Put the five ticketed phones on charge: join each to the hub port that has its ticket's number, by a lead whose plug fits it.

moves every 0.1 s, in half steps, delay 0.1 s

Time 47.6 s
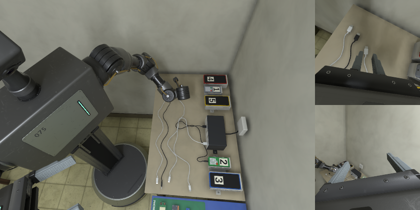C559 R455588262586507550548459422110e365609180 L515762432488580559598500520027e465696433

L498514505500492500500
hold
hold
hold
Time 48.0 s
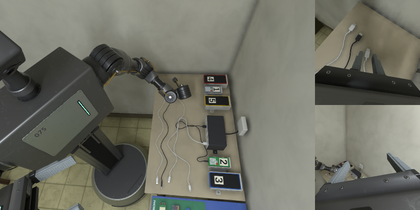C559 R455588262587507550548459422110e365609180 L514765433484580558597500526027e464698431

hold
hold
L501504502
L501510502
L500518504
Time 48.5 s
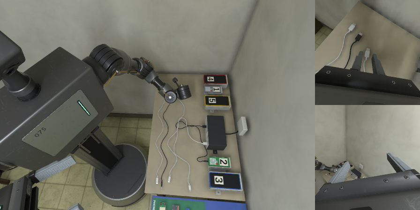C559 R455588262587507550548459422110e365609180 L514765433484580558597500526027e464699430

L499524507
L500526512
L499526510
L499520507
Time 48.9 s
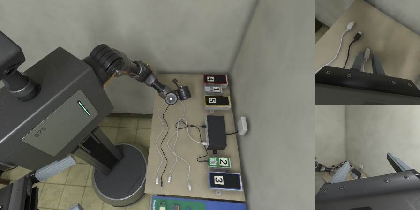C559 R455588262587507550548459422110e365609180 L514770435484580558597500526027e462703425

L498514505
L499506503
hold
hold
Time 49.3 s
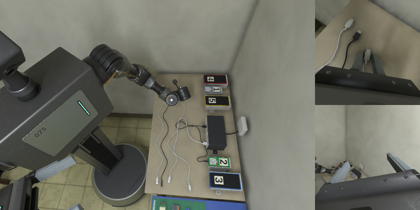C559 R455588262587507550548459422110e365609180 L514773436484580558597500526027e461704423

hold
L500500500500502500473
hold
hold
hold
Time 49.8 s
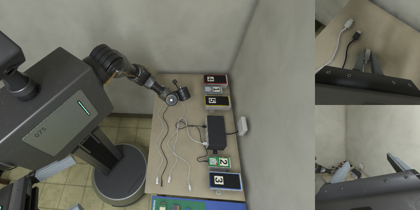C559 R455588262587507550548459422110e365609180 L514773436485580558597500525015e460704423

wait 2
L500498500
L500494500
L502486499500504500500
L504472495500510500500
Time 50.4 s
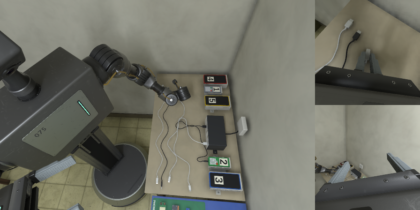C559 R455588262587507550548459422110e365609180 L514772436485580559597500524015e461703425

L506456490500516500500
L514442479502526499500
L520434466504534498500
L525432454506540499500
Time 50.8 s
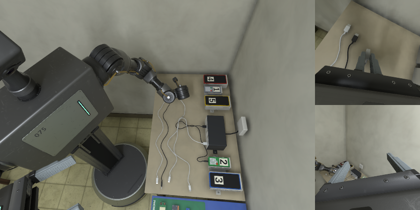C559 R455588262587507550548459422110e365609180 L516762432495579561600499509015e465693436

L529434445509546500500
L533440439513550500500
L533446436515550499500
L536454432512550498500
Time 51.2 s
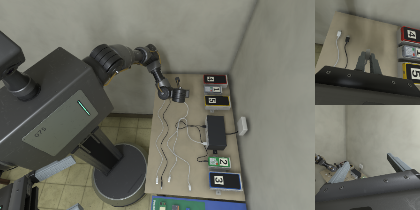C559 R455588262587507550548459422110e365609180 L522749421517574565597499476015e481679442

L536466428510552497500
L537480423506554499500
L539490417502554499500
L540496414498552501500
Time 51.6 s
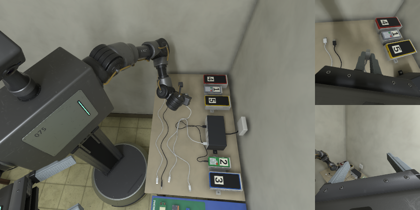C559 R455588262587507550548459422110e365609180 L530743406542569559582500442015e492673439

L539498413497554504500
L537502409496554505500
L535502410494554506500
L533508411495554507500
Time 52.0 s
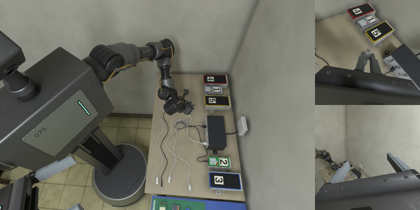C559 R455588262587507550548459422110e365609180 L537743388559571539554501416015e496672436

L532514412496554509500
L530526413496554509500
L528538421496552509500
L524542435498548508500
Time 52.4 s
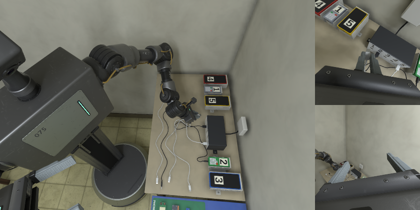C559 R455588262586507550548459422110e365609180 L543747370564576513519501402015e487684434

L518540449498540508500e437562477
L512530464498530508500e463540482
L506522478498518505500e483522486
L505508488499510503500e497506495
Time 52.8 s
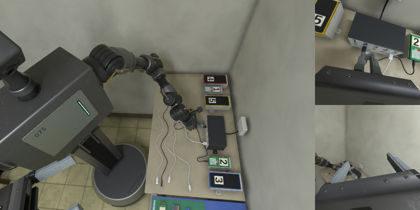C559 R455588262587507550548459422110e365609180 L547754361561579496493500400015e479692430

hold
hold
hold
L501508497
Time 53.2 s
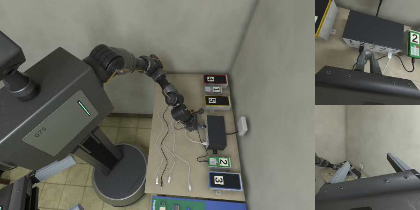C559 R455588262587507550548459422110e365609180 L547755360560580494491500400015e479693430

L502516492
L503524489
L502528487
L502526487
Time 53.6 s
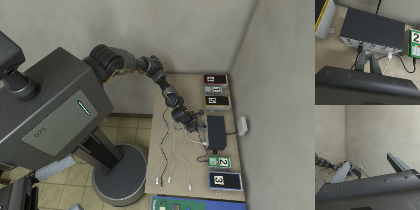C559 R455588262587507550548459422110e365609180 L547759358560580495491500400015e480694427

L503520489
L505514493
L507506496
L508502498
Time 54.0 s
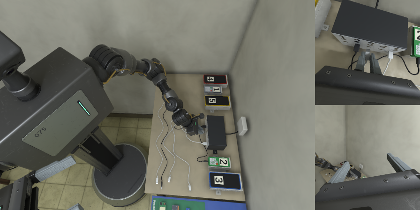C559 R455588262587507550548459422110e365609180 L549762356560580494491500400015e480696425

L509500500
L512500500
L513500500
L515500499
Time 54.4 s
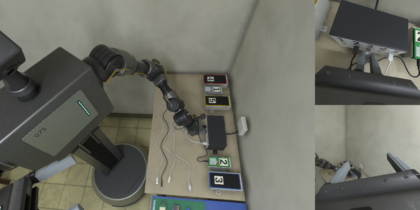C559 R455588262587507550548459422110e365609180 L551763356560580494491500400015e481696424

L517500498
L521500497
L524500498
hold
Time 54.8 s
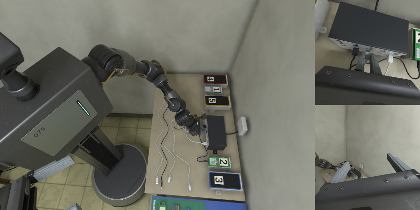C559 R454588263587507550548459422110e365609180 L552763356559580495491500400015e481697422

L518500499
hold
hold
L509500500
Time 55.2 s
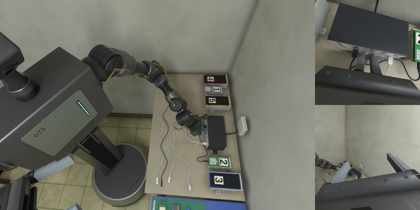C559 R454588262587507550548459422110e365609180 L553763356559581495490500400015e481697422

L504500500
L500498500
L498498501
hold
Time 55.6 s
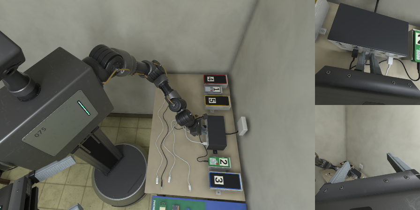C559 R455588262587507550548459422110e365609180 L553763356560580494491500400015e481697423

L497498499
hold
hold
L496498502500500500510
L496498502500500500508
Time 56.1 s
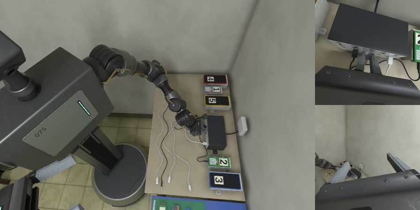C559 R455588262586507550548459422110e365609180 L553763356560580494491500400015e481697423

hold
hold
hold
L500496500
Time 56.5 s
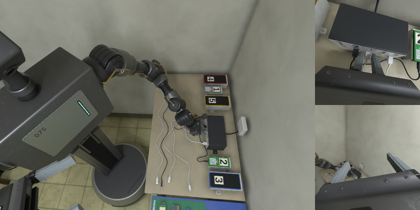C559 R455588262586507550548459422110e365609180 L552762356560580494491500400023e481696423

L497488499
L491476496500502500500
L485464493499504498500
L480452479499512494500e508482519
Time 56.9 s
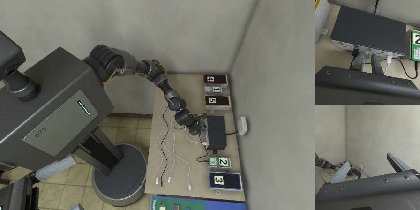C559 R455588262587507550548459422110e365609180 L551759355560580494490500401023e480696425

L479444461498522492500e516476521
L479444441497534490500
L476448422495544487500
L472460411495548487500
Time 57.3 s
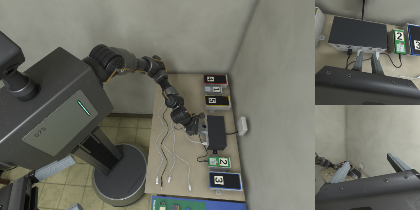C559 R455588262587507550548459422110e365609180 L546748346563576481471499404023e484691427

L468472404493550488500
L464484397492550490500
L462494393493552492500
L462500393495552496500
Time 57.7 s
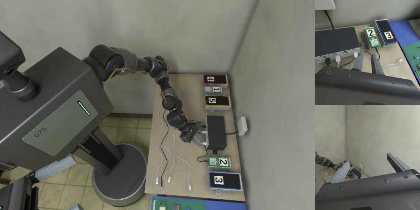C559 R455588262587507550548459422110e365609180 L539742326557569456440499420023e487693423

L460504394496552497500
L458516398501552502500
L459530404506552503500
L464544413512550505500
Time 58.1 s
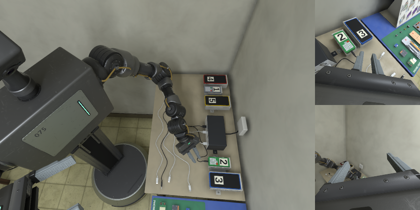C559 R455588262587507550548459422110e365609180 L531744304538568438415500448023e494696410

L464558422515548506500
L469564430513544507500
L476560440512540505500
L485552451508532502500
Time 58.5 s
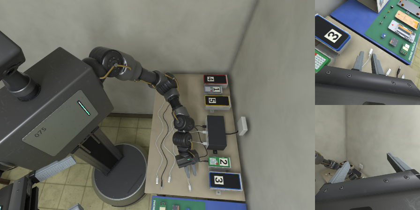C559 R455588262587507550548459422110e365609180 L524756288515575435402500478023e500698393

L491540466503522501500
L494528481501514502500
L499516489500508500500
hold
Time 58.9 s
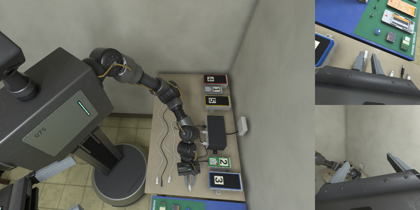C559 R455588262587507550548459422110e365609180 L523764281504576436400500493023e501698385

L502502499
hold
hold
L500504500
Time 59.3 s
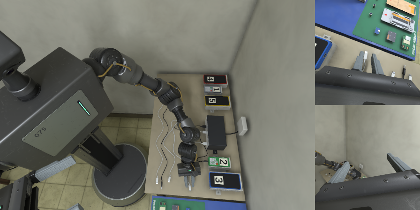C559 R455588262587507550548459422110e365609180 L523765281504576435400500494023e501698384

L499510498
L501518497
L503524496
L504526495
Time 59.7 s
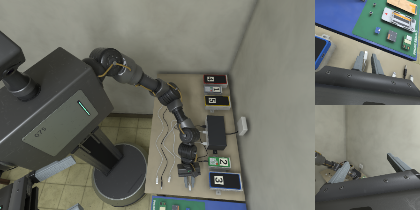C559 R455588262587507550548459422110e365609180 L523767280504576435400500494023e500699383

L503526494
L503520496
L501512497
L500504500
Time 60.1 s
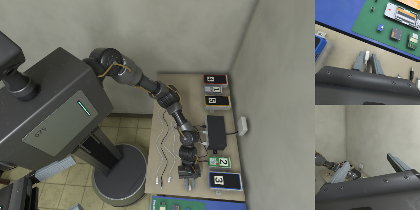C559 R455588262587507550548459422110e365609180 L523772279504576435400500494023e499700380

L500502500
hold
hold
L500500500500500500477
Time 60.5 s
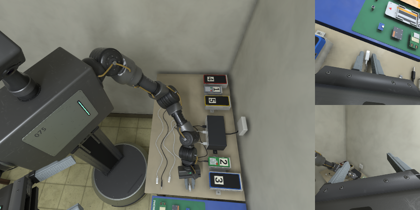C559 R455588262587507550548459422110e365609180 L523773279504576435400500494023e499700380

hold
hold
hold
hold
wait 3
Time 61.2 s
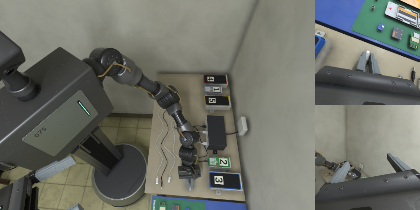C559 R455588262587507550548459422110e365609180 L523773279504576435400500494011e499700380

L500498500
L500492500
L501484502500496500500
L504468503500492500500
L509452504500486500500e508492523
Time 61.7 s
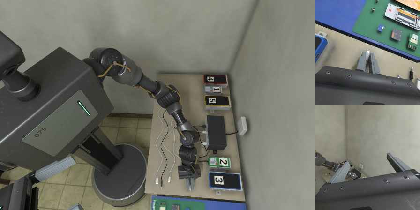C559 R455588262587507550548459422110e365609180 L524769280506576436400500491011e499700382

L515444507500476500500e507492526
L522444511500466500500
L524458514500456500500
L527472515500450500500
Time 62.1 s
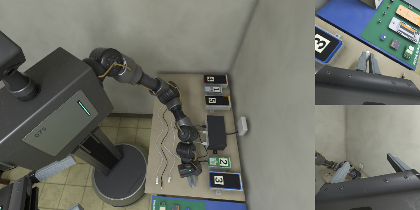C559 R455588262586507550548459422110e365609180 L528758282520576439405500469011e499699387

L526486513500446500500
L526492513499444498500
L524496514499444498500
L524498519502444499500
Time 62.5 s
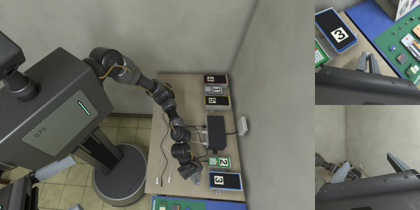C559 R455588262587507550548459422110e365609180 L533756285542576451424500435011e493704386

L521498518502444499500
L521498518500444500500
L521498518499444498500
L519498519502444499500
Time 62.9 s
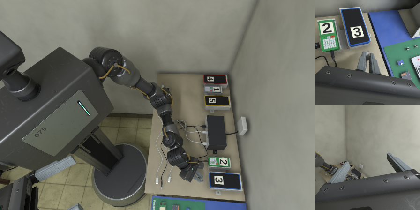C559 R455588262587507550548459422110e365609180 L538756289558576471456499410011e491706380

L519496517502448499500
L517496514500454500500
L513498511502468499500
L507498508502480499500
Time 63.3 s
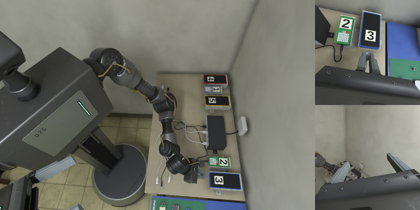C559 R455588262587507550548459422110e365609180 L541755292564576491487500401011e496703371

hold
L501500502500496500500
L500500500
hold
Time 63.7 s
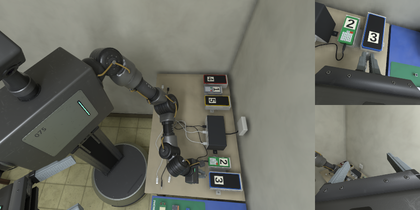C559 R455588262587507550548459422110e365609180 L541755292564576495491500400011e497702370

hold
L501508497
L501516493
L501524490
L504526486
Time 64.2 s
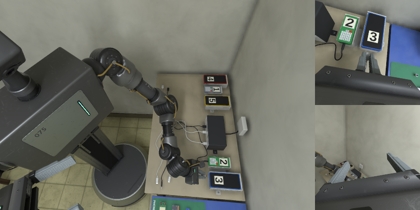C559 R455588262587507550548459422110e365609180 L542757291564576495491500400011e495703368

L504526486
L504522491
L504514495
L508508498
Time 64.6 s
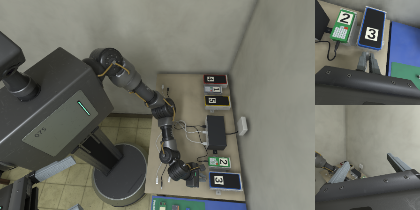C559 R455588262587507550548459422110e365609180 L543762289564576495491500400011e492705365

L512502498e504496500
L512500498
L517498498
L520500498
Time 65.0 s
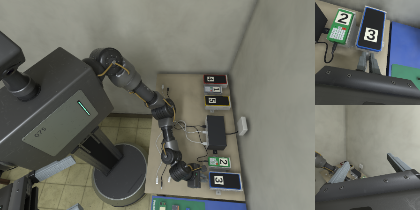C559 R455588262587507550548459422110e365609180 L545763289564576495491500400011e493704364

L522500499
L525500500
L524500498
hold
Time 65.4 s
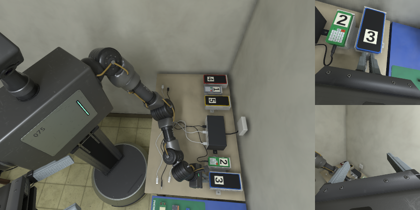C559 R454588262587507550548459422110e365609180 L547763288564577494491500400011e492704363

hold
hold
L512500500
L506500499
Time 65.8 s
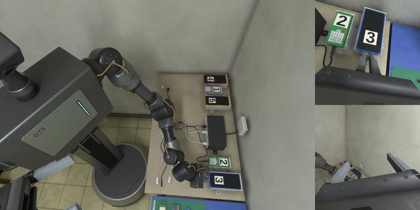C559 R454588262587507550548459422110e365609180 L547763288563577495491501400011e492704363

L502500499
L500500500
L498500501
hold
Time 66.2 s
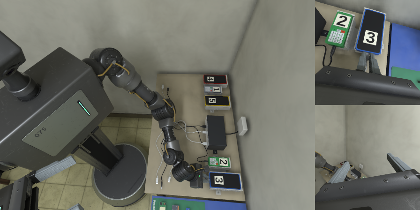C559 R455588262586507550548459422110e365609180 L547763288564576494491500400011e493704364

hold
hold
L500500500500500500512
hold
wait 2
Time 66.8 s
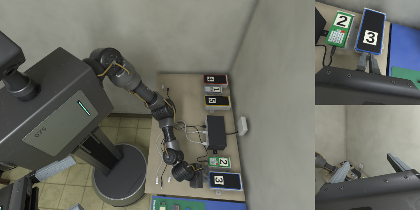C559 R455588262586507550548459422110e365609180 L547763288565576494491500400021e493704364

L500498500
L497494499
L494486501
L489476501500502500500
